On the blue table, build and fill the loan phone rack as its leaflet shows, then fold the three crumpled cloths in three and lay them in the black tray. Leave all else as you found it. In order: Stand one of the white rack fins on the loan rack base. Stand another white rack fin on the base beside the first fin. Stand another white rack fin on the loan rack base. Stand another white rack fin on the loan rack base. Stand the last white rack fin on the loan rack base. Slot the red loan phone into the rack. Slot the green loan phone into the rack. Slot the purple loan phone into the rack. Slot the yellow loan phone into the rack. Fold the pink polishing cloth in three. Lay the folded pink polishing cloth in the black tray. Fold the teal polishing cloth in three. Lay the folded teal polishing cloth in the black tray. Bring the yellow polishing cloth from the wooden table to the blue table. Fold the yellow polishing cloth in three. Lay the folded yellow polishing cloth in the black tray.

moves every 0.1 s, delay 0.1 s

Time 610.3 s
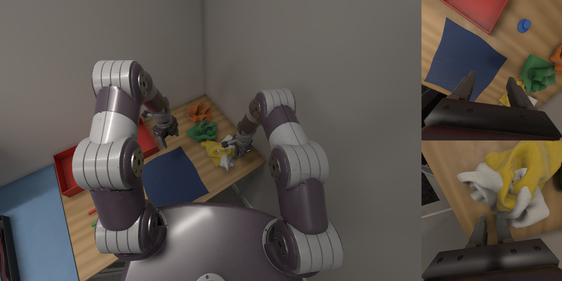C558 R537711360499600502454498589023e540591330 L454681363500600500558500581069e454565324 E505557

R501513499
R500510499
R500508499
hold
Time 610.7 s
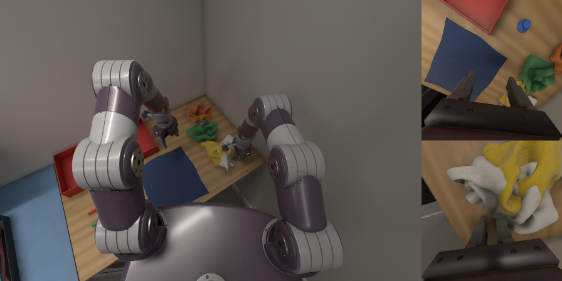C558 R537718360499600503454497589023e540596331 L454681363500600500558500581069e454565324 E505557

R501501499
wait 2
R500499499
R500500499
R500501499
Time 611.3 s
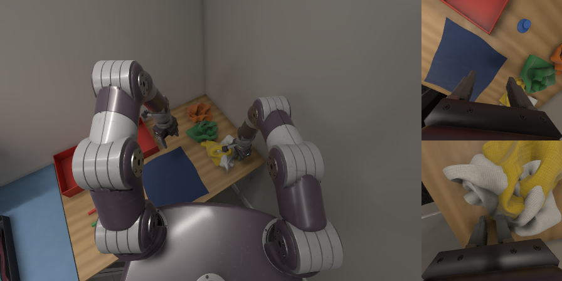C558 R537719360498600503454497589023e540597331 L454681363500600500558500581069e454565324 E505557

R500502499
hold
R500501499
R500502499
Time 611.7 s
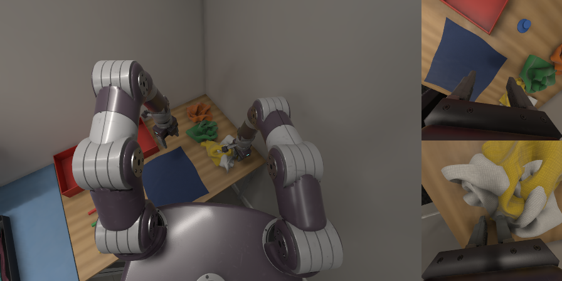C558 R537720360498600503454497589023e540598331 L454681363500600500558500581069e454565324 E505557

hold
hold
hold
R500501499501500501500
R501501499503499502500
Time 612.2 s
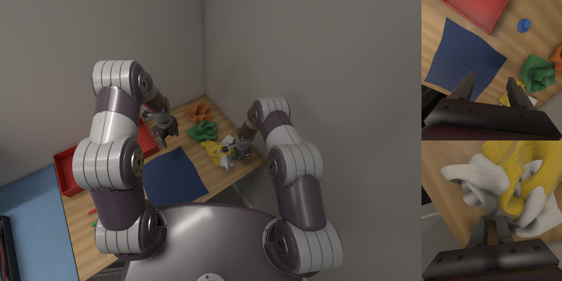C558 R537720361498600503454496589023e540598331 L454681364500600500558500581069e454565324 E505557

R501501499
hold
hold
R501502499501500500496
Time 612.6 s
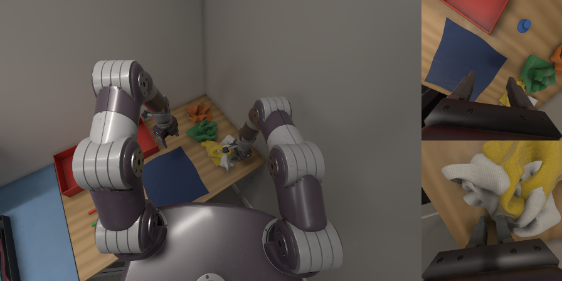C558 R537720361497600506453493588023e541598331 L454681364500600500558500581069e454565324 E505557

R500502499
R500502500502500501493
hold
R499501501502500501496
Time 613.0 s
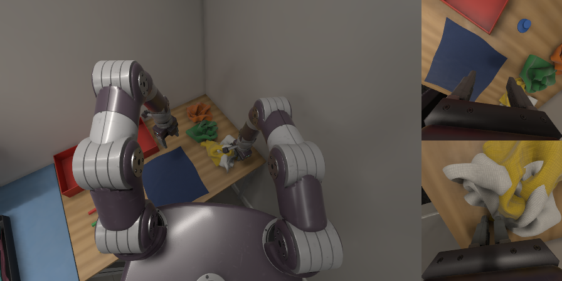C558 R537720361496600507453492588016e541598331 L454681364500600500558500581069e454565325 E505557

R499501502
R499501502501500501494
R499501502502500501494
R499501500502500501495
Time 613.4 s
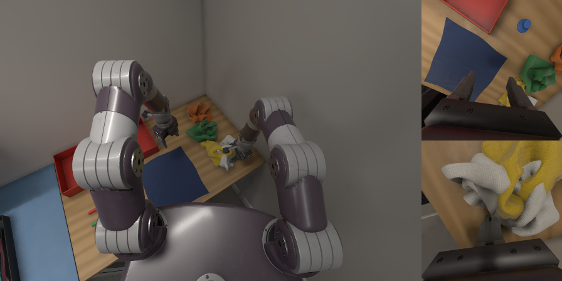C558 R537720361495600508453490588003e541598331 L454681364500600500558500581069e454565324 E505557

hold
hold
hold
R500501499
